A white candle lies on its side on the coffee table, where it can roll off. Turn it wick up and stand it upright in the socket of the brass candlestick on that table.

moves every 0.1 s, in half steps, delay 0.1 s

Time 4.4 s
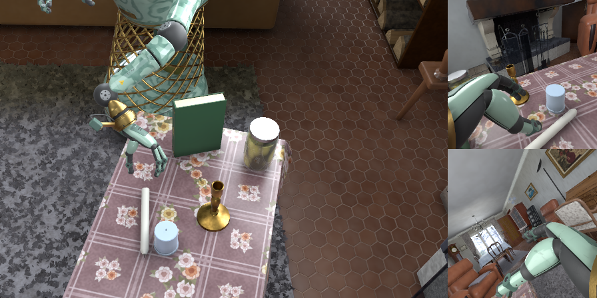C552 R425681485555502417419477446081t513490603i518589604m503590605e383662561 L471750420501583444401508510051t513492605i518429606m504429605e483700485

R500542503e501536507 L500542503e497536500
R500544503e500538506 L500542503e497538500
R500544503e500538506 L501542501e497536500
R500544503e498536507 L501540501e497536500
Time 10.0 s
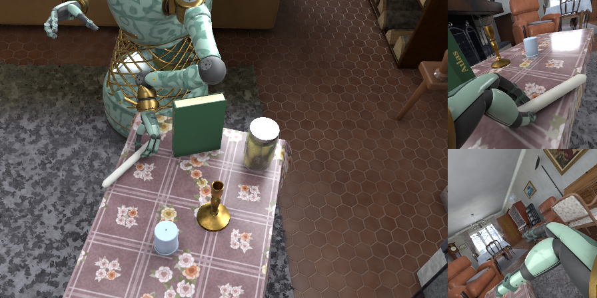C552 R425696485555502417419477446081t513490603i518589604m503590605e383679562 L464781462464582455431509572015t512478605i517449605m504451606e510726488

L504506516t501485496i500508497
Lt500488497i500507498m500505498
hold
hold
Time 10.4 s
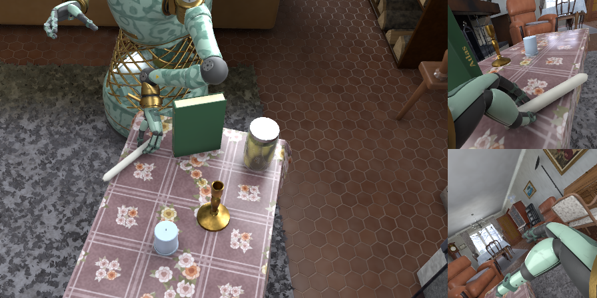C552 R425696485555502417419477446081t513490603i518589604m503590605e383679562 L465781464464582456432509573016t512478605i518449605m503451606e511727488

Li500507497
hold
L500506500
hold
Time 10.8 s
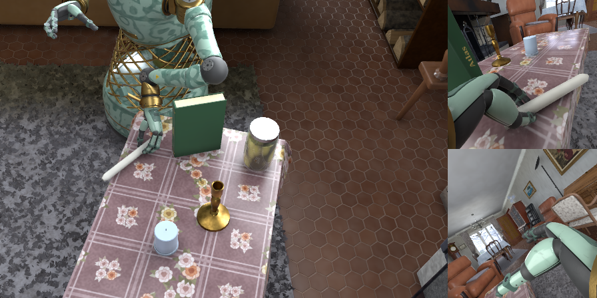C552 R425696485555502417419477446081t513490603i518589604m503590605e383679562 L465781464464582456432509573016t512478605i518449605m503451605e511727488

L500506500t501486497
Lt502485496i499508498m500506498
Lt502483495i499509497
L500502500t502482495
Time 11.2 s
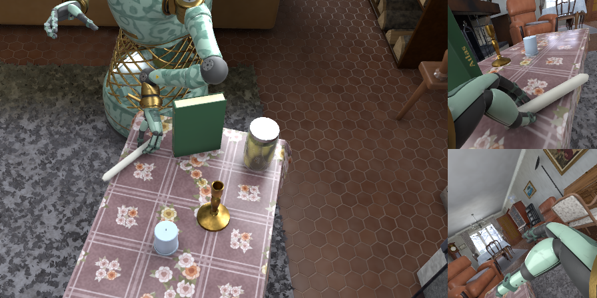C552 R425696485555502417419477446081t513490603i518589604m503590605e383679561 L465781464464582456432509573015t512478605i518450605m503451605e511727488

hold
hold
hold
L499502501
